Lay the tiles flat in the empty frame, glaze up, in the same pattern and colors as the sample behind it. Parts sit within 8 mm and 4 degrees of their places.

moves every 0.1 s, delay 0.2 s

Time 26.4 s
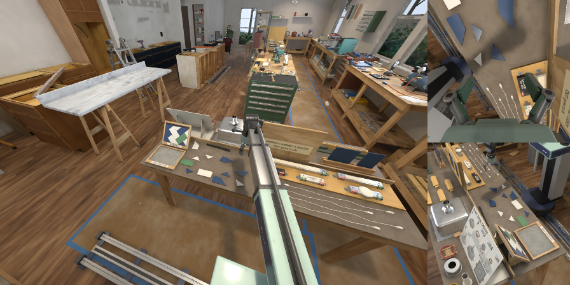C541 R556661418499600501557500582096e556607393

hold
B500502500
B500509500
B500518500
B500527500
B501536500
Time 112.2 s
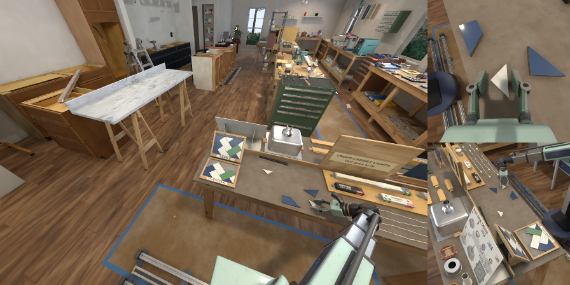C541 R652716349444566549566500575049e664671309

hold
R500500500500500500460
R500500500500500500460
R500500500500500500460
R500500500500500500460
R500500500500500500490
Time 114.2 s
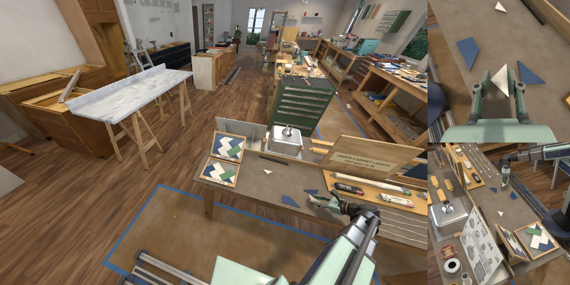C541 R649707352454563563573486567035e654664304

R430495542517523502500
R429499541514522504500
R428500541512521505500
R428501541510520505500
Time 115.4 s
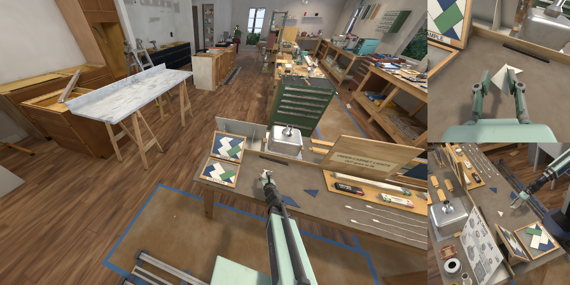C541 R579702394510537592598482497035e570670318

R427503538491515511500
R429504536489515511500
R436506532487513511500
R445509527485511511500
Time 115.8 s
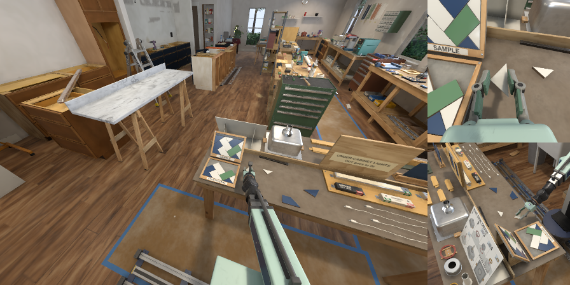C541 R555703407520548585598492481035e546667333

R460512519486508509500
R473512512489505507500
R486509506493503504500
hold
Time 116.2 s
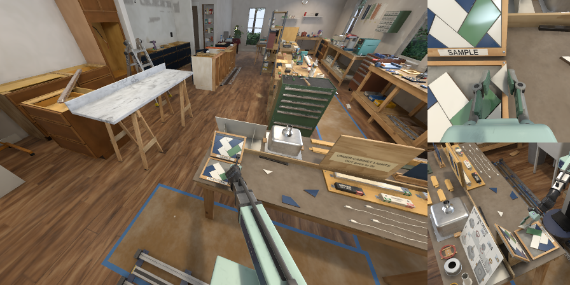C541 R538706415524563574595499470035e529663348

R499502501
hold
hold
hold
hold
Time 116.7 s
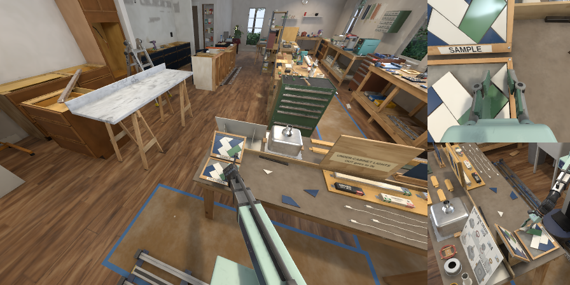C541 R535707416524567571595500468035e526662352

hold
R500505500
R500509500
R501511500
R501509500
R501508499
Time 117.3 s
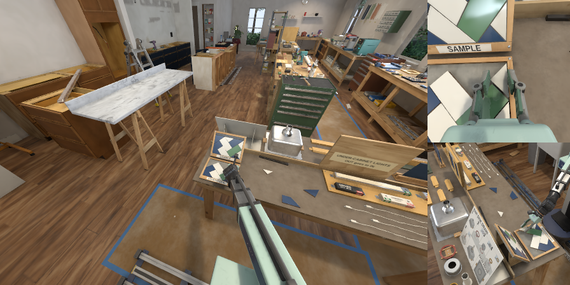C541 R535709416524567571595500468035e526664352

R500507499
R500507499
R500506498
R500505496
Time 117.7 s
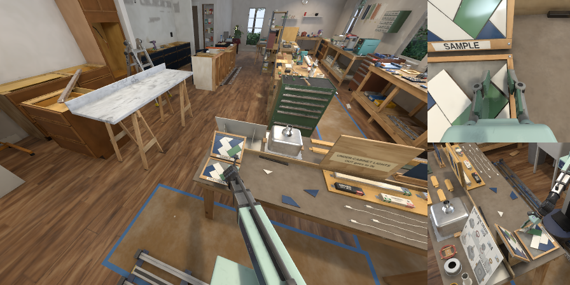C541 R536712416524566571595500468035e526666352

R500503495
hold
hold
R500500499
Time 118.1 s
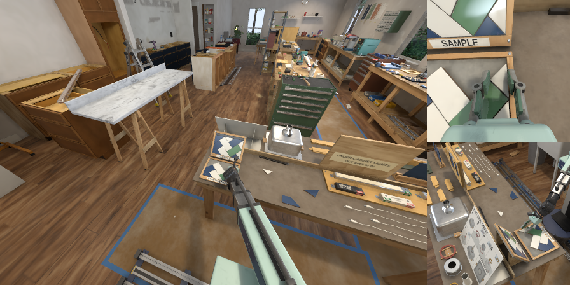C541 R536713415524566571595500468035e526668352

hold
hold
R500500500500500500510
R500500500500500500509
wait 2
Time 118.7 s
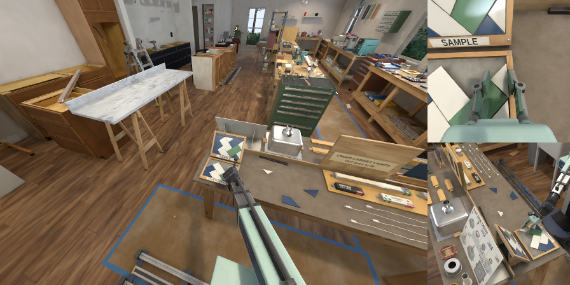C541 R536713414524566571595500468036e526667351

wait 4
R501493499501502500521
R504485497501504501500
R513476491501509502500
R526473483500515503500
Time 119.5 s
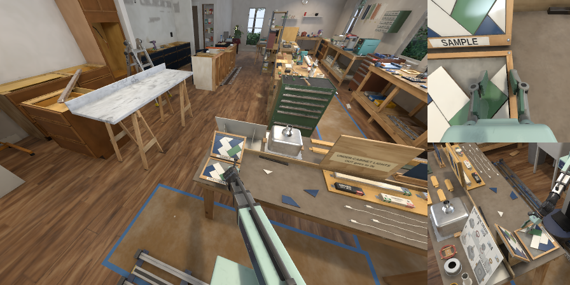C541 R536713414524566571595500468044e526667351

R542477472499522504500
R555483463498527504500
R564491456497531504500
R568496453497533503500
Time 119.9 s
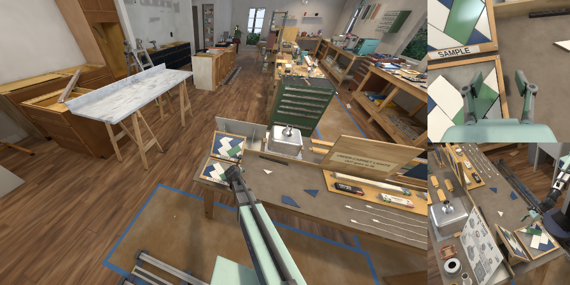C541 R541706411530567568591502458065e528660348

R569500452497535503500
R569501451497537502500
R570502451497538501500
R569501452498538499500
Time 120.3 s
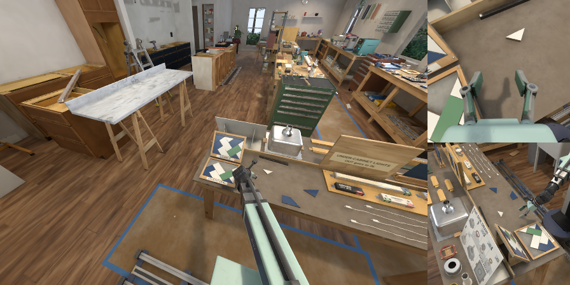C541 R561703397548570553571505430065e537656343

R569501452498538498500
R567501453498539497500
R565502454499539496500
R562503456499538496500
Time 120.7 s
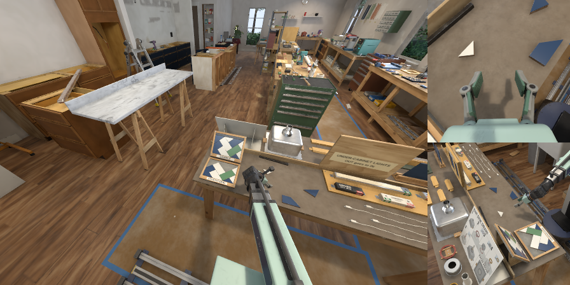C541 R587703379565572524531503405065e549656342

R555505460499534495500
R547507466498529496500
R534509476497522496500
R523510484497515497500
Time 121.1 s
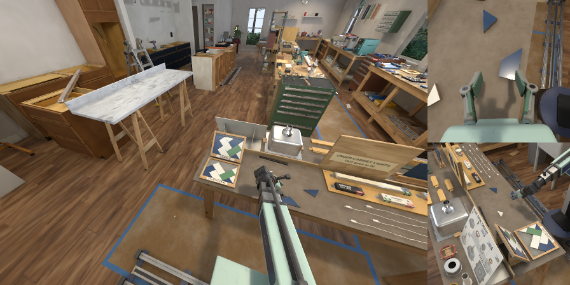C541 R605704366571570497494502400065e562658344

R512508492498509498500
R505505496
hold
hold
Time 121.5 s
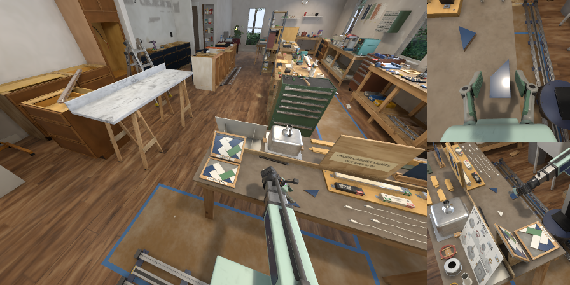C541 R616707358571567478470500405065e570662348

hold
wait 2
R500506500
R500513500
R501519500
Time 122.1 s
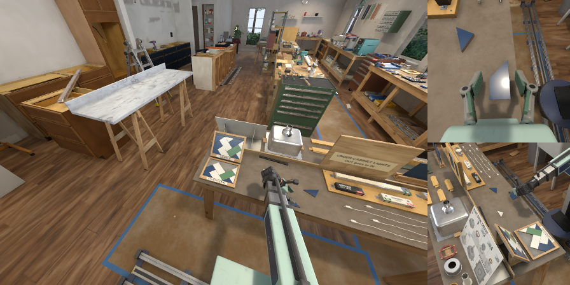C541 R617707358571567476468500405065e571662348

R501521500
R501520500
R500516500
R500510500
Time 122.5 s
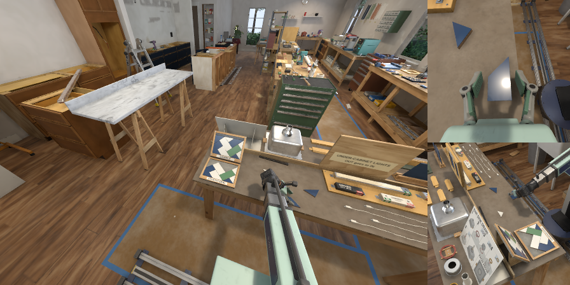C541 R617713358571566476468500405065e571667348

hold
hold
hold
hold
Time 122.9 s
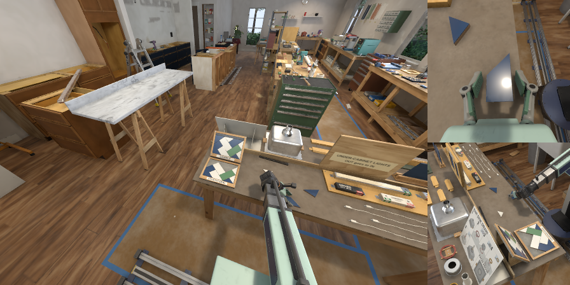C541 R617717358571566476468500405065e571670348

R500500500499500500460
R500500500499500500460
R500500500500500500460
R500500500500500500460
R500500500500500500490
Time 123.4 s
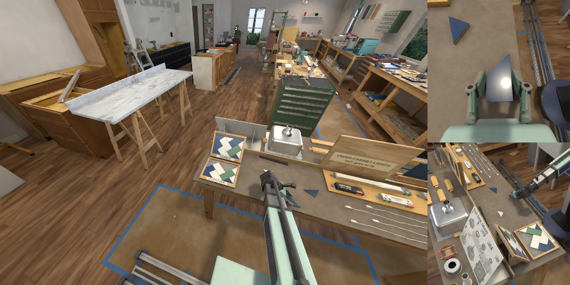C541 R617717358571566476468499405052e571670349

R500500500500500500490
R500500500500500500490
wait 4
R500492500501500499500
R498484501503500499500
R491472506504497499500
R481465514505493499500
R465467526504488499500
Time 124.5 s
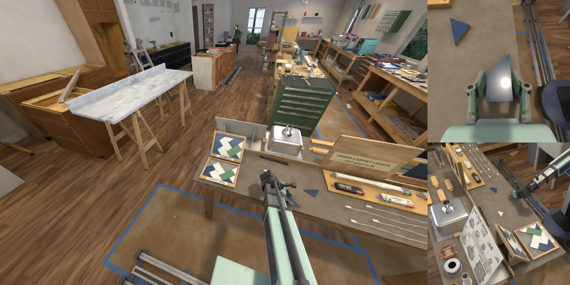C541 R617716358571566476468500405052e571669348

R450475536503485499500
R439486544501482500500
R434494547500481500500
R433498548499481500500
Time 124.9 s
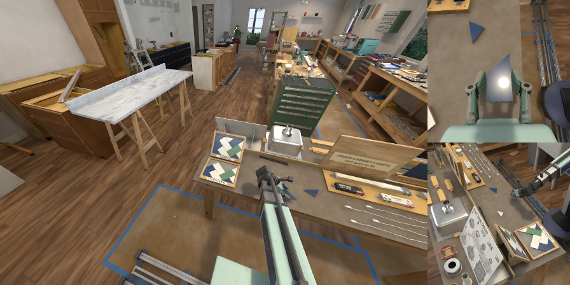C541 R610705363573567485476505403052e562660348

R432500548499481500500
R431501549499482500500
R431501549499482501500
R431502549499483501500
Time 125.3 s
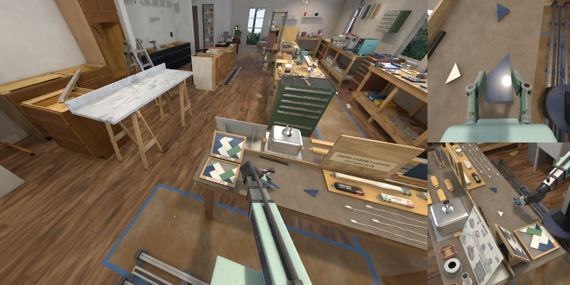C541 R586703380575566502499505400052e543659354

R432502548499483500500
R432501548499484500500
R432501548499485500500
R432501548499486500500
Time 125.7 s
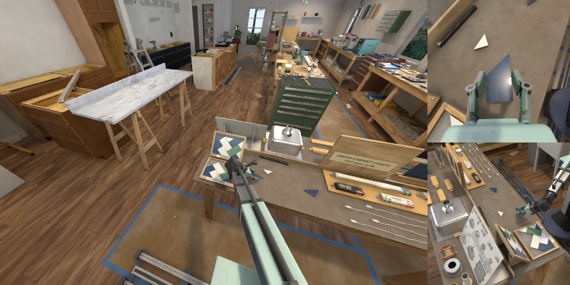C541 R563703396573567516518504402052e525659363

R434502547499486499500
R440504542499488499500
R449507535499490499500
R462510526498493500500
